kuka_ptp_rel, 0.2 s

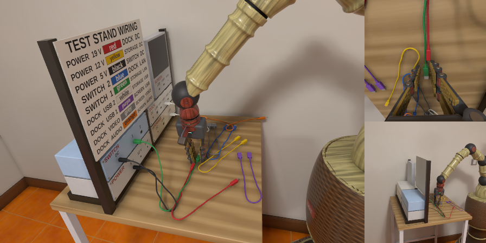R joints 4 16 32 91 -17 44 112, 581 -99 25, -5 -21 -98, 97 -24 0, 23. Torso joints 115. Base. Camera 515 573 549, 14 -87 -48, -99 -10 -10

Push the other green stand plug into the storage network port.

PTP_REL {A1 -1.07, A2 0.48, A3 0.05, A4 -0.52, A5 -2.45, A6 1.32, A7 2.72}
